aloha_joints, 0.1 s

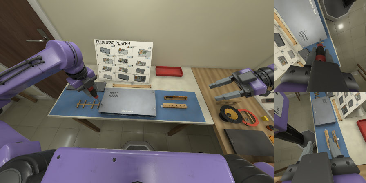R joints 126 101 76 116 -6 -115 -24, 361 -333 258, 2 71 -71, 100 -3 0, 55. L joints 101 70 101 129 -27 -130 -17, 373 239 209, 1 0 -100, -82 57 -1, 30. Torso joints 665. Base. Head 2 55. Camera 120 2 590, 57 2 -82, 4 -100 0
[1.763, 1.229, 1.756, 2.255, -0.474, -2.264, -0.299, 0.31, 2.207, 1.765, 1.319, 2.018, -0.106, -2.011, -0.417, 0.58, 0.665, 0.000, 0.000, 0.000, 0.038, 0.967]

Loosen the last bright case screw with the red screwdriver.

[1.848, 1.230, 1.644, 2.250, -0.508, -2.204, 0.384, 0.00, 2.206, 1.760, 1.318, 2.017, -0.108, -2.007, -0.418, 0.58, 0.665, 0.000, 0.000, 0.000, 0.038, 0.967]
